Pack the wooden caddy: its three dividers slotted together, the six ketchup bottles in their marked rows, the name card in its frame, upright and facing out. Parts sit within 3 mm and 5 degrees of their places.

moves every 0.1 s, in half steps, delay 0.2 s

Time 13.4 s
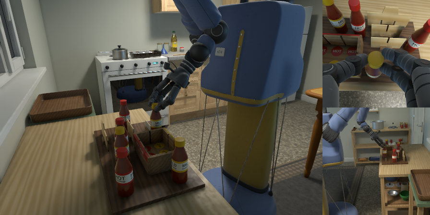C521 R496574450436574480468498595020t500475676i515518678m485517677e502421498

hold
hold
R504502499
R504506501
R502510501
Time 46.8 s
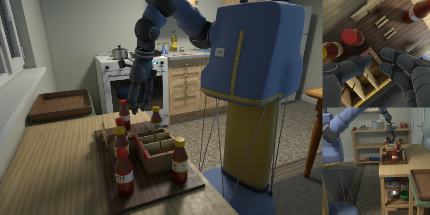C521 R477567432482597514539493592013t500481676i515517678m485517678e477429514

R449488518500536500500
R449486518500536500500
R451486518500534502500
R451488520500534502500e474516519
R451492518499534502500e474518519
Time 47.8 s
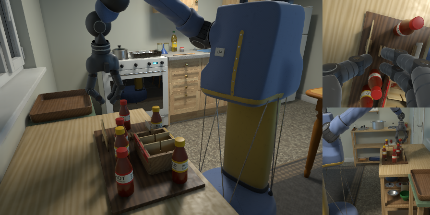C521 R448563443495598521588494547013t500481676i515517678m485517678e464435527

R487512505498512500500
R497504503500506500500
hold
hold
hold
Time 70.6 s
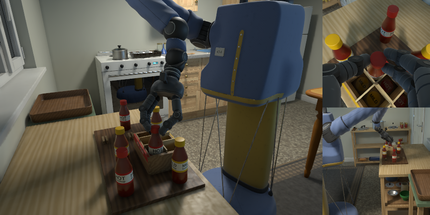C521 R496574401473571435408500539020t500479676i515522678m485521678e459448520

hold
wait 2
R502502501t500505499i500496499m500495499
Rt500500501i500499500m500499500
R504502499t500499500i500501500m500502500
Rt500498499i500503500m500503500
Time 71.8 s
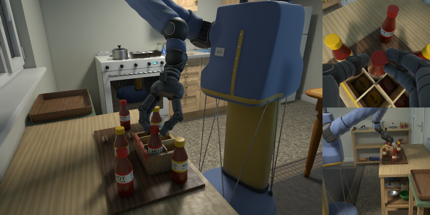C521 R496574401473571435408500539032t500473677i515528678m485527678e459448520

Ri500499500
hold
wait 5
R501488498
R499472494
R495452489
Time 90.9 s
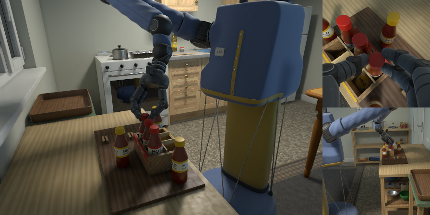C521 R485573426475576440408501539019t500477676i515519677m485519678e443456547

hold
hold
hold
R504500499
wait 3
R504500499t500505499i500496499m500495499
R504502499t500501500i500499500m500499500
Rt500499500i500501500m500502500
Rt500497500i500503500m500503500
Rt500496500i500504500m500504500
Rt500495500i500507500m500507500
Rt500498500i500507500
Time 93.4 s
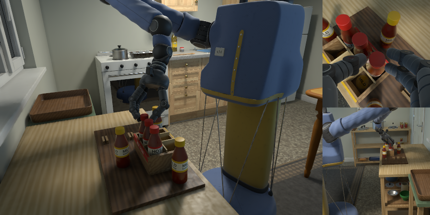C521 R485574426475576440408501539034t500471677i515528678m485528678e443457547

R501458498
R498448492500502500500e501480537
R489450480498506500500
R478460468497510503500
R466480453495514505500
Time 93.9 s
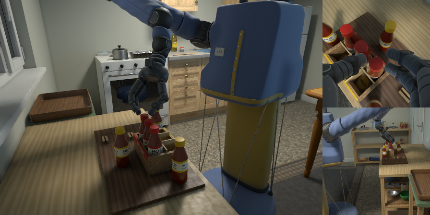C521 R484564425474576440409501540034t500471677i515528678m485528678e446450550

R457498440493518506500
R457512442493516506500e494528468
R464518451495512505500e492530475
R476516467497508503500e489530488
R489512480e486528501
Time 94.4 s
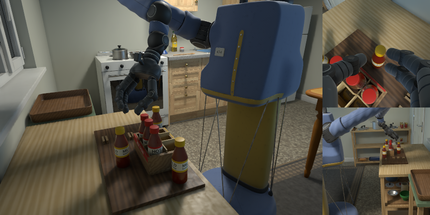C521 R474561413465572440414500551034t500471677i515528678m485528678e449450541

R496506491
hold
R504502499
hold
hold
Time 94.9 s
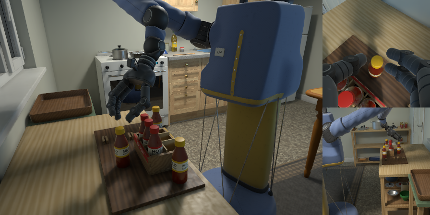C521 R469564408462571441416500554034t500471677i515528678m485528678e449452537

hold
R499508496
R496518493
R494530491498500500500
R494540491
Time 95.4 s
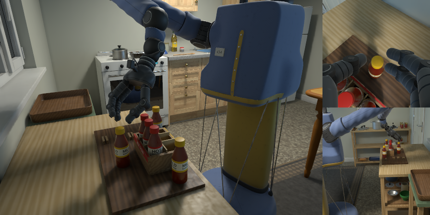C521 R469565407462571441416500554034t500471677i515528678m485528678e449453536

R497542495
R501534498
R504524499
R504514499
hold
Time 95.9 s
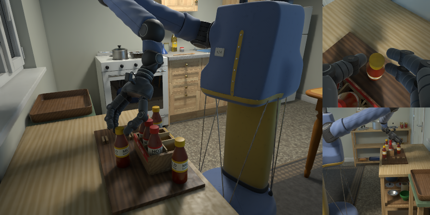C521 R467575405462570440416501554034t500471677i515528678m485528678e446461534

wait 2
Rt500505500i500496500m500495500
hold
Rt500505500i500496500m500495500
Rt500505500i500496500m500495500
Rt500505500i500496500m500495500
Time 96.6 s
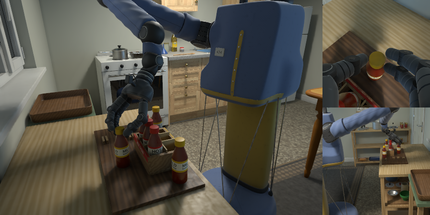C521 R467576405462570440416501554028t500474677i515525678m485524678e446462534

Rt500499500i500496500m500495500
Rt500503499i500499500m500498499
Rt500508497i500496499m500495498
Rt500513496i500494498m500493497
Rt500513495i500492497m500491497
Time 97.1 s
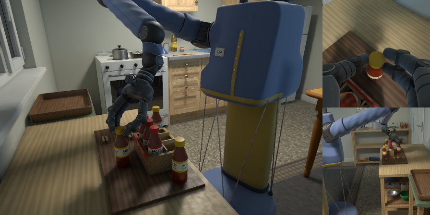C521 R467576405462570440416501554023t500476677i515521678m485520679e446462534

Ri500491497m500490497
Rt500512496
hold
hold
R506488501e495500514
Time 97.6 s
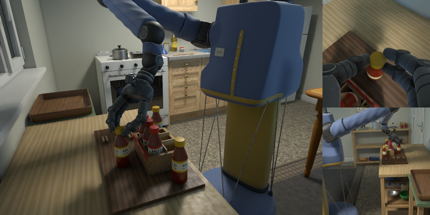C521 R467576405462570440416501554020t500479676i515521678m485521678e445462534

R508472500500502502500
R514448499
R518430500500502500500
R522414499500502500500
R527408500502504500500e518450524
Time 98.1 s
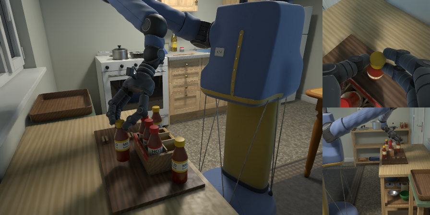C521 R469568405461570440416500555020t500479677i515521678m485521678e448457534

R531404499e522446523
R534408498500504500500e520452522
R545422499500504500500e521460511
R560440500500504500500e526464498
R580454497500504500500e533466482
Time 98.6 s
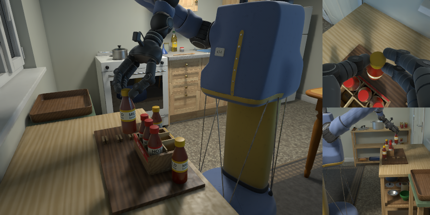C521 R476543406459570442418500557020t500479677i515521678m485521678e456440536

R592466498e538470470
R597478499500504502500e539474466
R590490499e537482464
R572512499500504500500e525498465
R551536500e509514467
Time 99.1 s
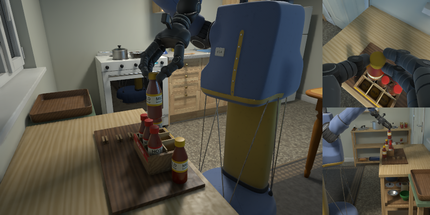C521 R498533406457570443420500560020t500479677i515521678m485521678e471427527

R531554501500502500500e493528469
R515562501e481538474
R506552501500502500500
R504534501
R504516501
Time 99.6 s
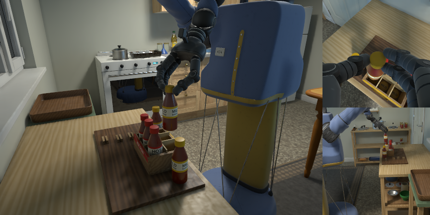C521 R507545406456570444421500562020t500479677i515521678m485521678e479428514

hold
hold
hold
R506504499502500500500
R506512501
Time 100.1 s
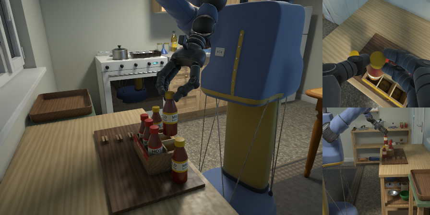C521 R507548406456570444422501562020t500479677i515521678m485521678e478430511

R506524501502500500500
R506536501502500501500
R506548501502500501500
R506558501e474542488
R504566501e472546486
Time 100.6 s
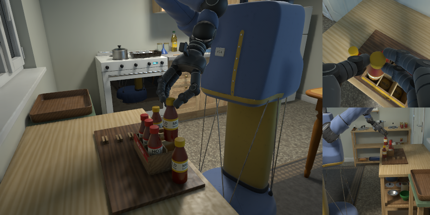C521 R508556406456571446422499562020t500479677i515521678m485521678e478435506

R502562501e474548486
R502552501e471544492
R504540501e473538498
R504524501e475526506
R504514501e474518512
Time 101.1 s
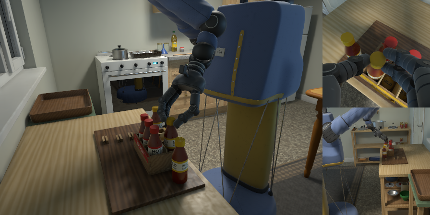C521 R508571406456572446422499562020t500479677i515521678m485521678e477443500

Re475516514
hold
hold
hold
hold
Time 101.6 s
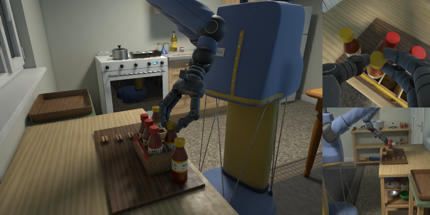C521 R508573406456572446422499562020t500479677i515521678m485521678e477445498

R504502499
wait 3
Rt500506498i500495498m500495498
R502502501t500499500i500499500m500499500
Rt500499500i500502500m500502500
R504500499t500498500i500503500m500503500
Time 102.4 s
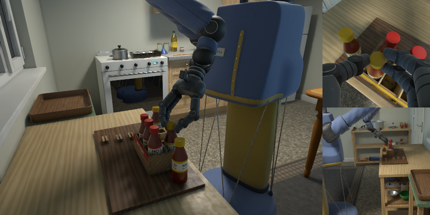C521 R508574406456572446422499562020t500478677i515522678m485521678e477446498

Rt500497500i500504500m500504500
Rt500494500i500506500m500507500
hold
Rm500504499
Ri500500499m500501500
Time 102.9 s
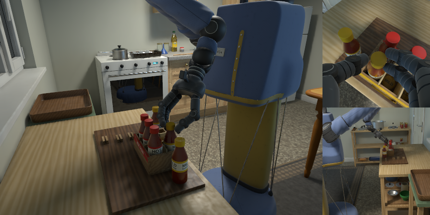C521 R508574406456572446422499562032t500473677i515527678m485527679e477446498

Ri500499500m500499500
Rm500499500
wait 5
Re486496518
Re502476516
Re515466513
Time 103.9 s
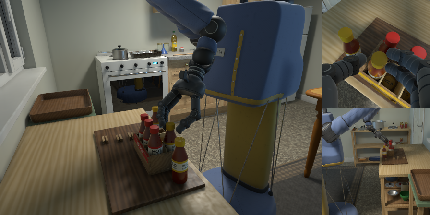C521 R508574406456572446422499562035t500471677i515528678m485528678e477446498

Re516464515
R502500500e516466515
R500500500e524460515
Re524462513
R502498501e521468511
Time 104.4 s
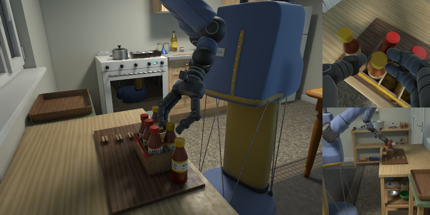C521 R508574406456572446422499562035t500471677i515528678m485528678e489433497

R501490504e505474521
R500478508e481482533
R499460521500498498500e466476555
R496446534500496498500
R490446554502494500500
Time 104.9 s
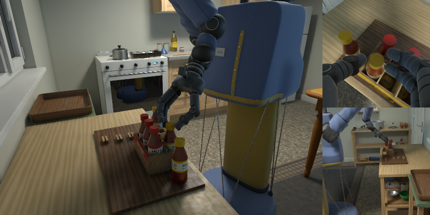C521 R508570407456572446421499562035t500471677i515528678m485528678e496425499

R487454573502492500500
R484468586502492500500e432480611
R481484593501492498500e430492611
R482498595501492498500
R480508597502494500500
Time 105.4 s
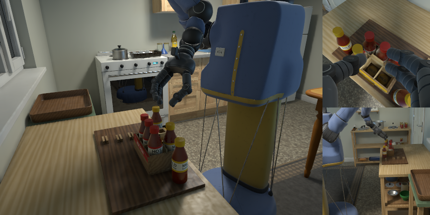C521 R503558429461572443417500556035t500471677i515528678m485528678e485414526

R482516589502494500500
R487522575502494500500e425536590
R493520547502496500500e446528565
R501512520e464518539
R503506505e476514528
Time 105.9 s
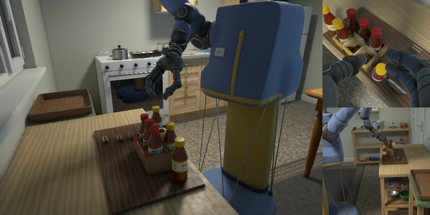C521 R498561450465573441414500551035t500471677i515528678m485528678e474416543

R503506503e478512528
R511510502502498500500e522476507
R516514500504496499500e586434481
R510508500502498500500e625416472
R493492504500502500500e633422480
